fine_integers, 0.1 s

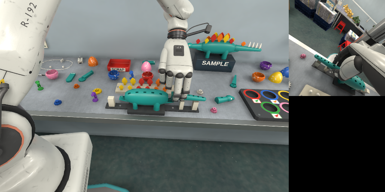R 343 -418 88, -2 0 -100, -98 18 2, 17, tips 21 47 176, 33 85 178, 7 86 178, -14 61 80, -31 59 72. Base. Camera -129 -230 491, 76 -9 -65, -12 -99 1
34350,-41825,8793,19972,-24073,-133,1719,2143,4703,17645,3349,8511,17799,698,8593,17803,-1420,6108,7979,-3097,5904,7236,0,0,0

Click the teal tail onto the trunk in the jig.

34413,-41492,8702,20078,-23986,-152,240,2777,9419,15439,2932,5995,16787,763,6265,16622,-1458,6076,7984,-3019,5861,7281,5,20,1
